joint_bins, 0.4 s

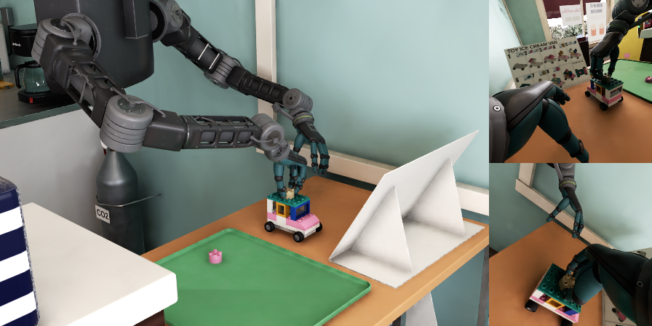R joints 62 29 -85 84 80 -43 -20, 536 0 115, -1 2 -100, 34 94 1, 23, tips 15 27 124, 25 65 125, 6 64 125, -10 43 55. L joints 14 49 -32 98 82 -41 -12, 509 201 108, -8 -44 -90, -86 48 -16, 96, tips 15 12 123, 21 -106 124, 4 -106 126, -12 -106 122. Torso joints 471. Base. Camera 1085 -1497 776, -39 86 -34, 92 40 -3

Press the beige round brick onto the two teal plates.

127 128 128 128 127 128 128 22 128 128 128 128 128 128 128 128 128 128 128 128 128 128 128 128 128 128 128 255 128 128 128 128 128 128 128 128 128 128 128 128 128 128 128 128
